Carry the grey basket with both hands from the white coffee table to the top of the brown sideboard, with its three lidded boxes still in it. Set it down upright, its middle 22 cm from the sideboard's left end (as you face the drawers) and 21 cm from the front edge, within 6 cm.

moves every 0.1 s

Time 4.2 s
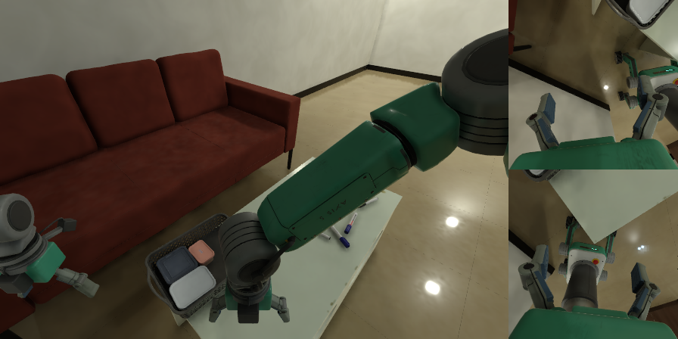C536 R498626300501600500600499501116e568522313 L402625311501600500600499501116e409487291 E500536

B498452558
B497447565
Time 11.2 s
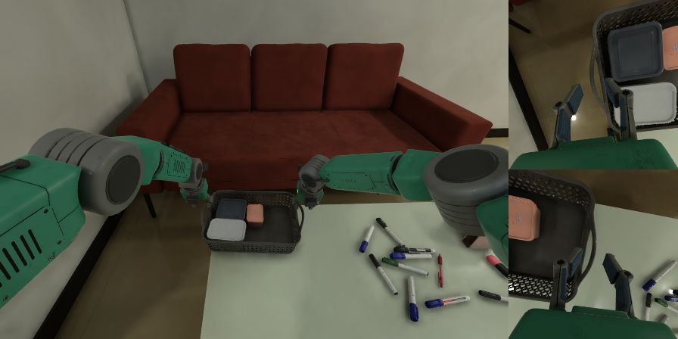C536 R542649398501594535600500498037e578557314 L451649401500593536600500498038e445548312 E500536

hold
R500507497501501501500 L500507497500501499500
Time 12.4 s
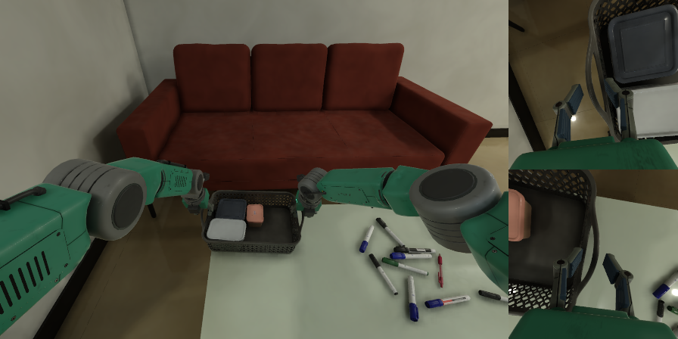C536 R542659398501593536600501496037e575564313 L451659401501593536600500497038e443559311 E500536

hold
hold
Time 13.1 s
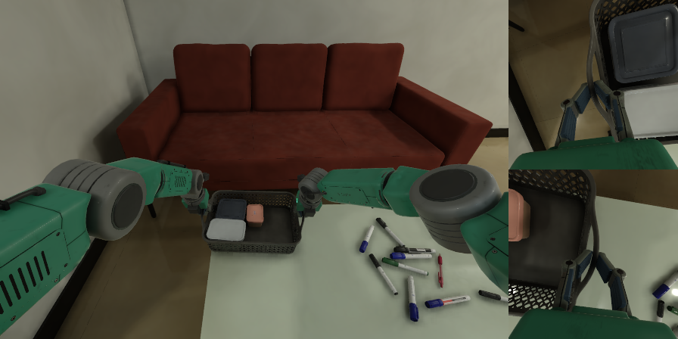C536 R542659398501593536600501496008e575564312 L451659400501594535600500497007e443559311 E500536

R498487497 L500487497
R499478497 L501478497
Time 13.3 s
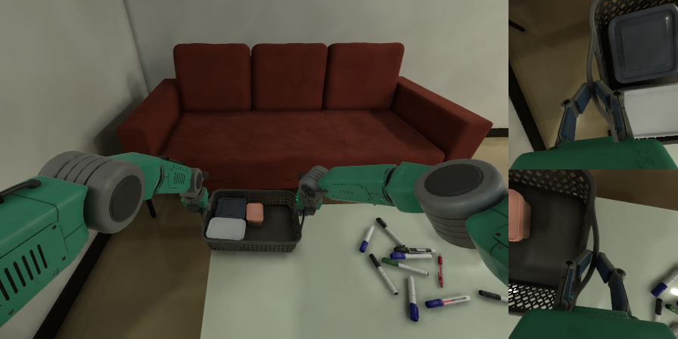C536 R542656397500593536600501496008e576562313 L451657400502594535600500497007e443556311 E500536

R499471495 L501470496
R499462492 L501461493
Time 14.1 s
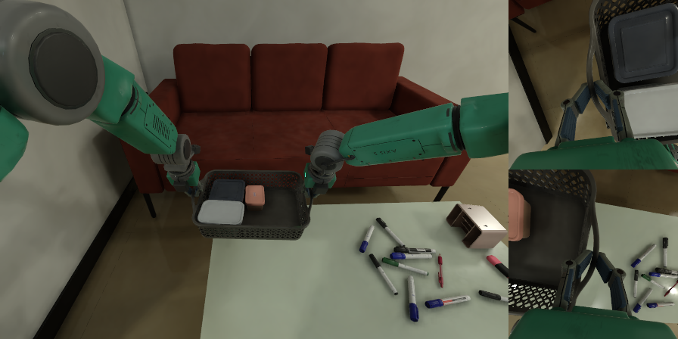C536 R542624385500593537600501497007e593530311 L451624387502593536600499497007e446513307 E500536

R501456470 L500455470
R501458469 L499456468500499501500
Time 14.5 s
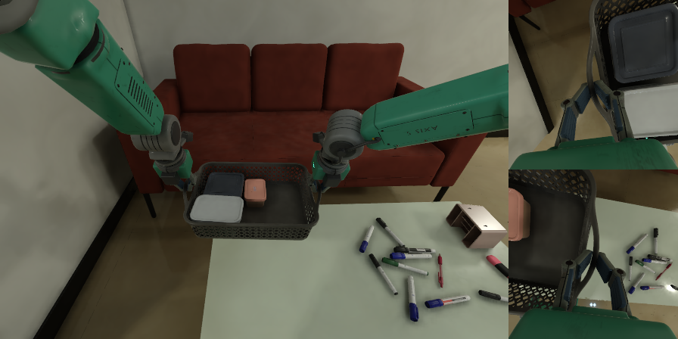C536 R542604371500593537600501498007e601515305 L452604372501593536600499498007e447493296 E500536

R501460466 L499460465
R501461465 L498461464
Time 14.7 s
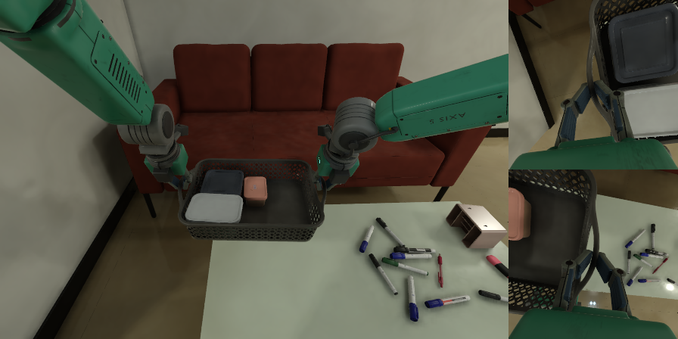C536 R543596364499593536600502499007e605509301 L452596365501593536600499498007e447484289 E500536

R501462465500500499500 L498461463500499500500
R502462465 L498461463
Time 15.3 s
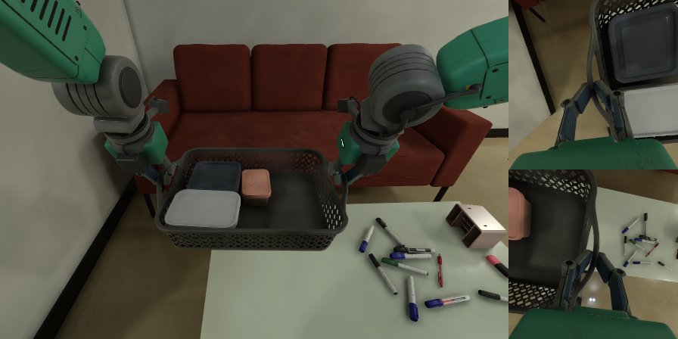C536 R543573342498593536600502500007e614493287 L453573342501593536600499499007e448464263 E500536

R502462469500500499500 L497461468500499500500
R502470478 L497469477
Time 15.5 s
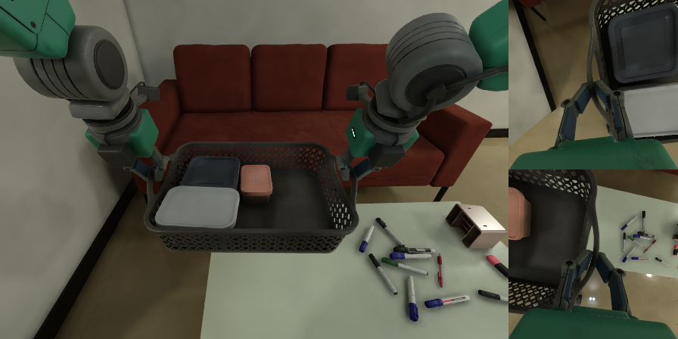C536 R543565336498593537600502501007e617489283 L453565336501593536600499499007e447460253 E500536

R502480487 L497479487
R502485493 L497485493e491495490
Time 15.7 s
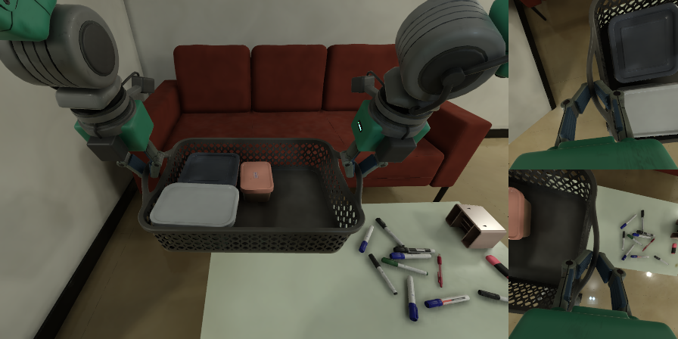C536 R543562334498593536600502501007e618488280 L453562333501593536600499499007e447458249 E500536

R502485493 L497486491499499501500e469493496
R501484493 L496483491500499501500e451493501
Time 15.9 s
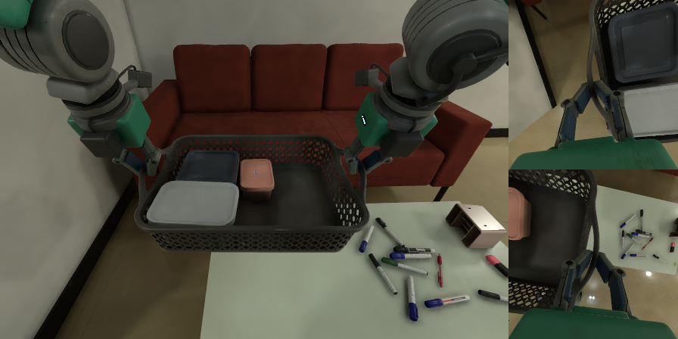C536 R543559332498593536600502501007e618487278 L453559331501594535600500499007e441456247 E500536

R501482494 L495481495e452496502
R501483496 L496482498501499500500e463500502
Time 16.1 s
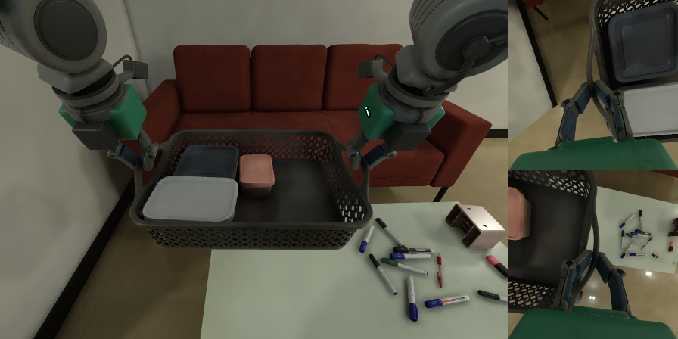C536 R543556331498593537600502501007e619486277 L453555331501594535600499499006e430455247 E500536

R502490498 L497489499e480501502
R503495499 L497495499e494501502
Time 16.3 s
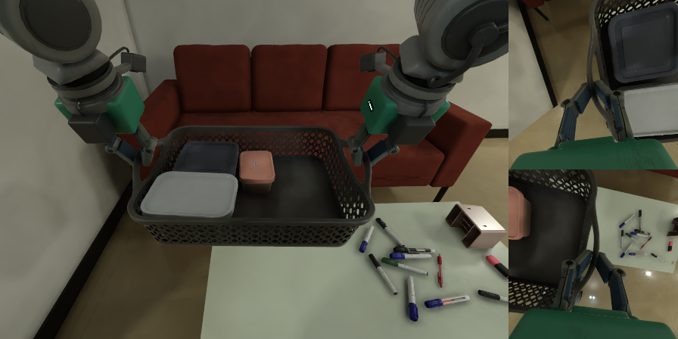C536 R543554331498593537600502501007e619485276 L453554331501593536600499499006e425455247 E500536

Le500501502
hold
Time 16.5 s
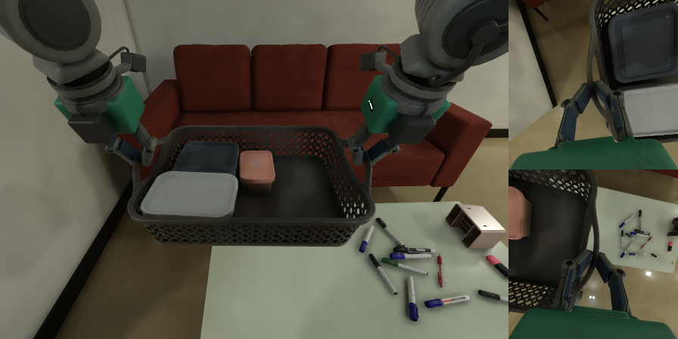C536 R543554331498593536600502501007e619485276 L453554331501593536600499499006e425455247 E500536

hold
B500500498
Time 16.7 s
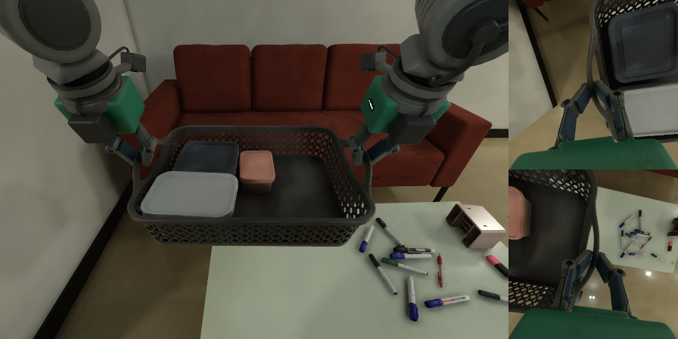C536 R543554331498593536600502501007e619485276 L453554331501593536600499499006e425455247 E500536

B499499494
B498497489
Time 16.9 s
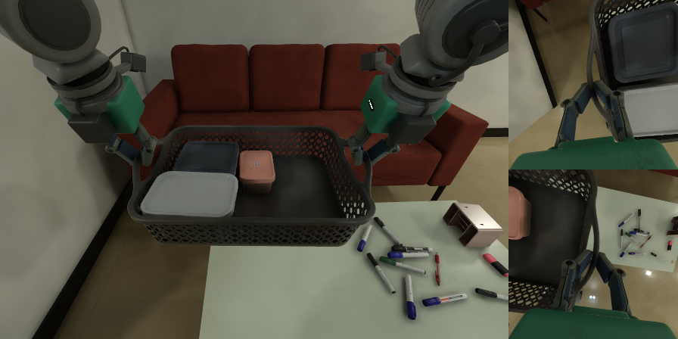C536 R544554331498593536600502501007e619485276 L453554331501593536600499499006e425455246 E500536

B498496485
B498495481
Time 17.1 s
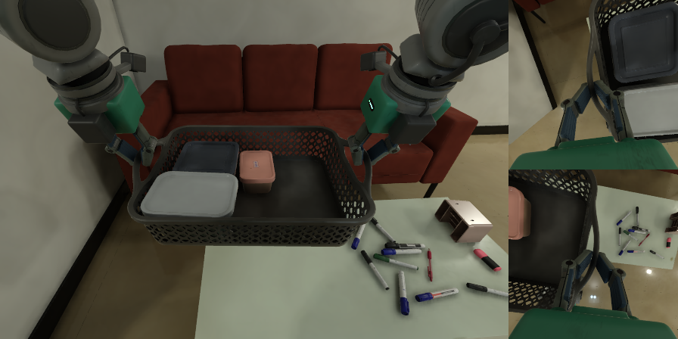C536 R543554331498593537600502501007e619485277 L453554331501593536600499499006e425455246 E500536

B497494477
B496492473
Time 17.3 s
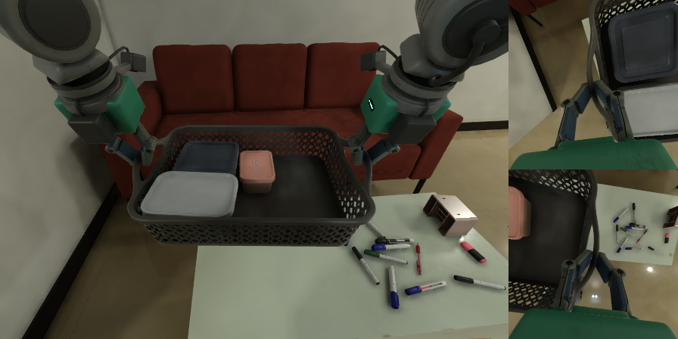C536 R544554331498593536600502501007e618485277 L453554331501593536600499499006e424455246 E500536

B495491469
B495491465
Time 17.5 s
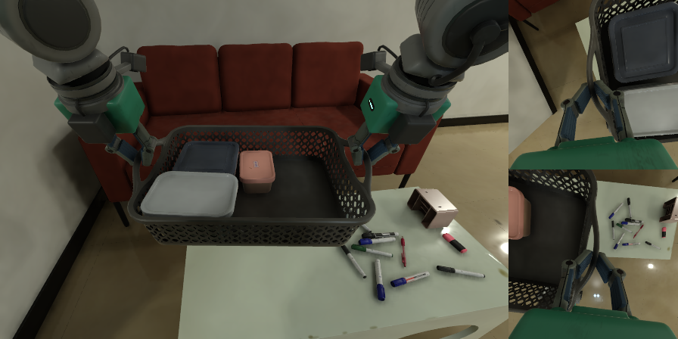C536 R543554331498593536600502501007e618485278 L453554331501593536600499499006e424455246 E500536

B494490461
B494489458
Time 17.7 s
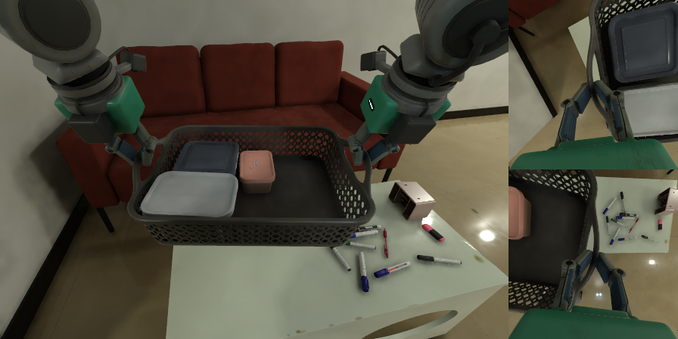C536 R544554331498593536600502501007e618485278 L453554331501593536600499499006e424455246 E500536

B493488454
B493487450
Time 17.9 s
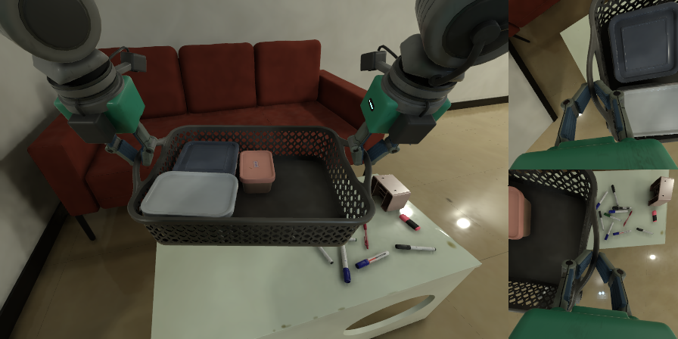C536 R543554331498593536600502501007e618485278 L453554331501593536600499499006e424455246 E500536

B492486447
B491485444
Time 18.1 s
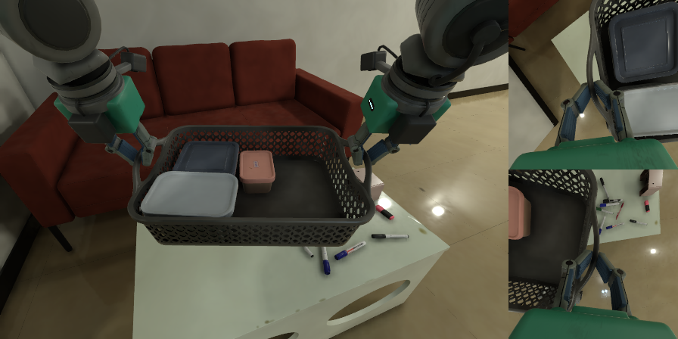C536 R543554331498593536600502501007e617485279 L453554331501593535600499499006e424455245 E500536

B491485441
L497497498 B491484437
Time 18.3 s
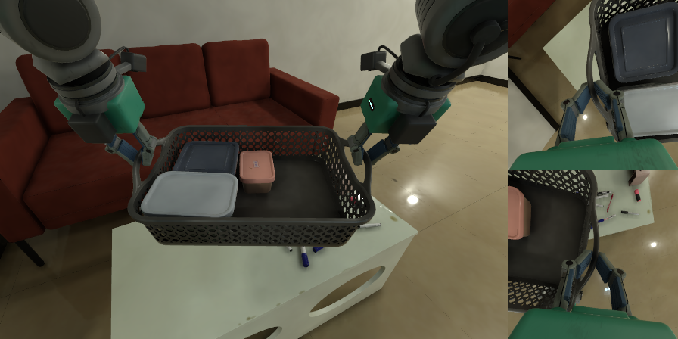C536 R543554331498593536600502501007e617485279 L453554331501593536600499499006e423455245 E500536

B490483434
B489482431
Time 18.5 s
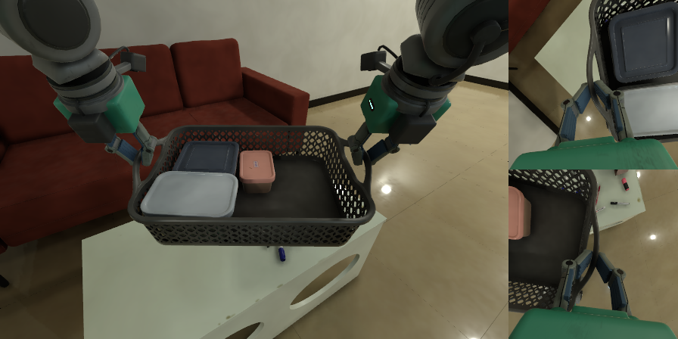C536 R543554331498593536600502501007e617485279 L453554331501593535600499499006e423455245 E500536

B489482429
B489481427
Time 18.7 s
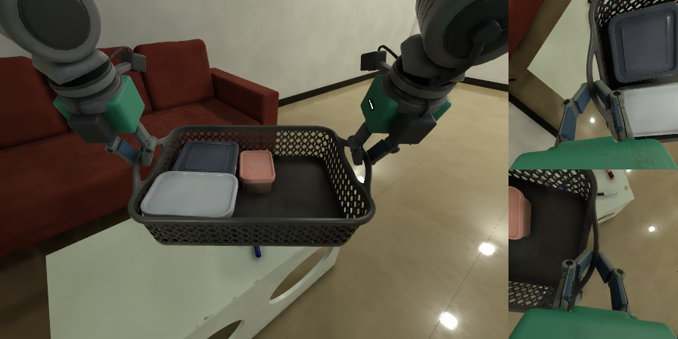C536 R543554331498593536600502501007e619485276 L453554331501593536600499499006e425455247 E500536

B489480425
B488480424
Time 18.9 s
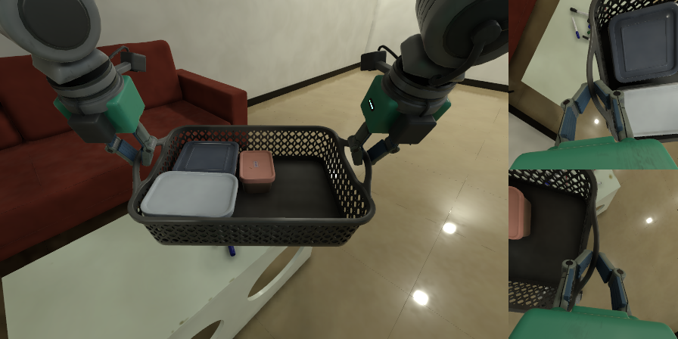C536 R543554331498593536600502501007e619485276 L453554331501593536600499499006e425455246 E500536

B487480421
B487479419
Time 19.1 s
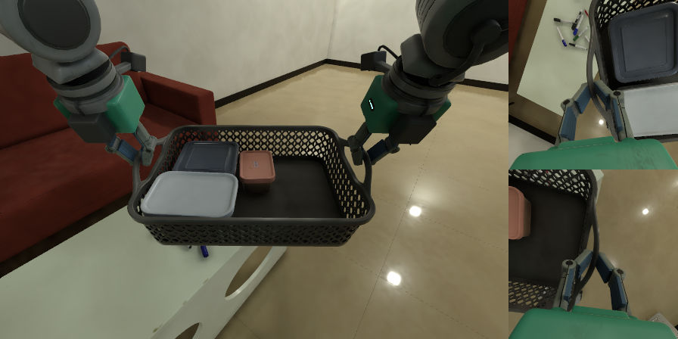C536 R543554331498593536600502501007e616485280 L453554331501593536600499499006e423455245 E500536

B487479418
B487479416
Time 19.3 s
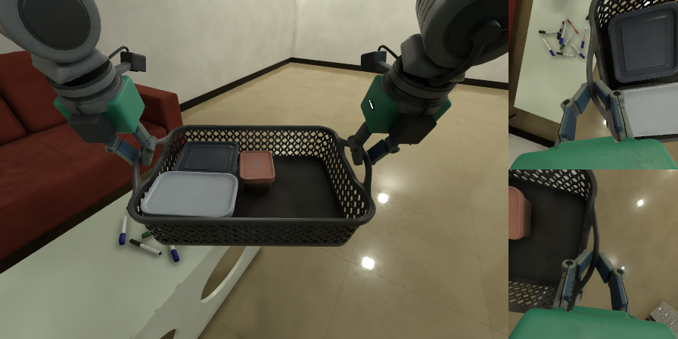C536 R543554331498593536600502501007e616485280 L453554331501593535600499499006e423455245 E500536

B487479416
B487478414
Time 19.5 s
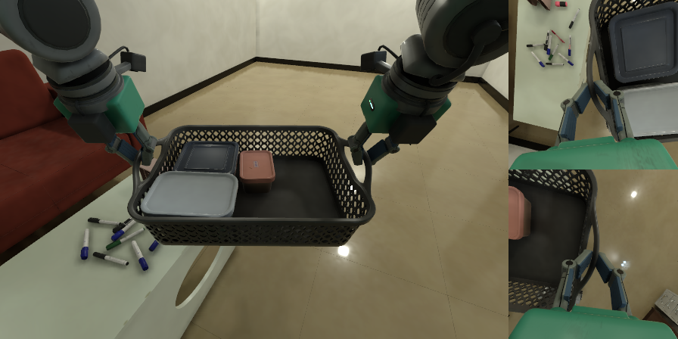C536 R543554331498593536600502501007e616485280 L453554331501593535600499499006e423455245 E500536

B487478414
B486478414
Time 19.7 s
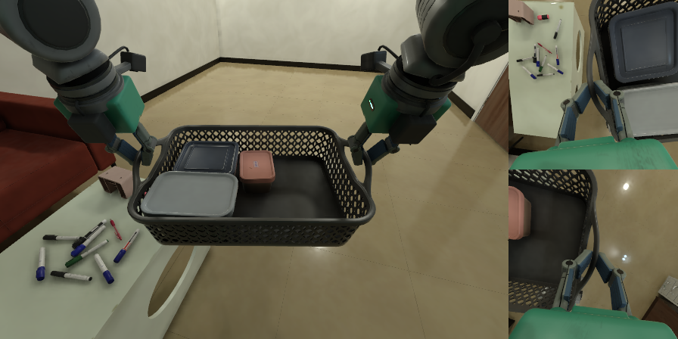C536 R543554331498593536600502501007e616485280 L453554331501593535600499499006e423455244 E500536

B486477414
B487477414
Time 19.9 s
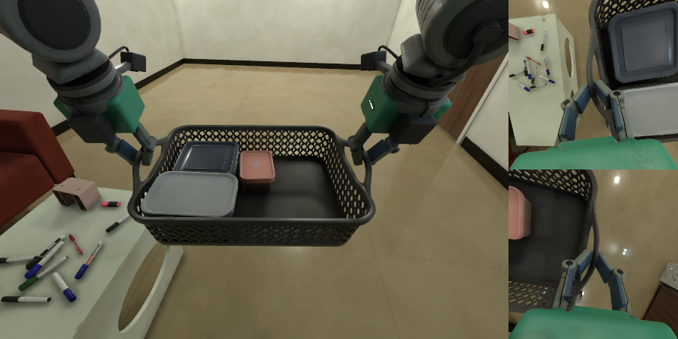C536 R543554331498593536600502501007e619485276 L453554331501593535600499499006e425455246 E500536

B487478413
B486478413
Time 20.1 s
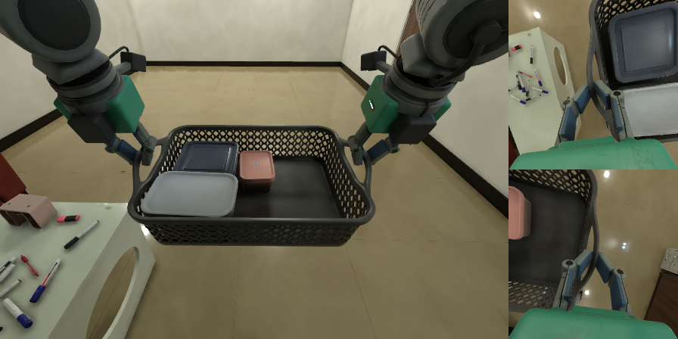C536 R543554331498593536600502501007e619485276 L453554331501593535600499499006e425455246 E500536

B486478414
B487478416
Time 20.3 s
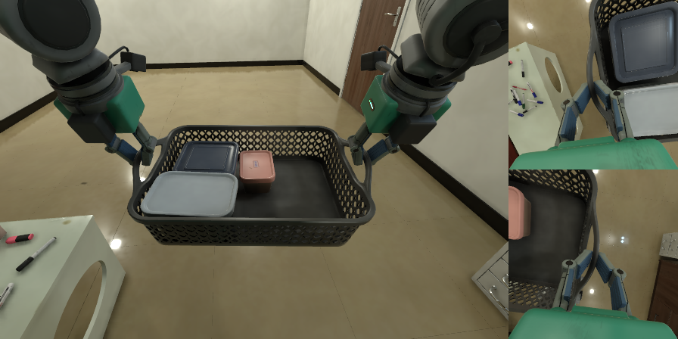C536 R543554331498593537600502501007e616485280 L453554331501593536600499499006e423455245 E500536

B487479417
B487479418
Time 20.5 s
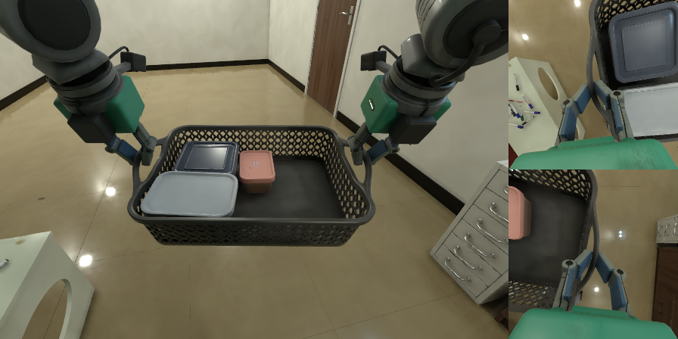C536 R543554331498593536600502501007e619485276 L453554331501593535600499499006e425455246 E500536

B487479418
B488480421
